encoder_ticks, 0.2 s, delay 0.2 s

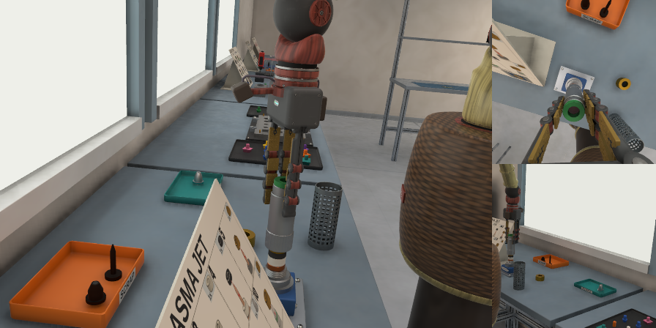R joints -44 18 36 90 0 36 -167, 432 387 199, -1 0 -100, 51 -86 0, 41. Torso joints 347. Camera 349 1022 460, 21 -92 -31, -97 -25 8
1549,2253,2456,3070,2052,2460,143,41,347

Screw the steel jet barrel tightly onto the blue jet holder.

1550,2284,2474,3059,2052,2422,143,31,347
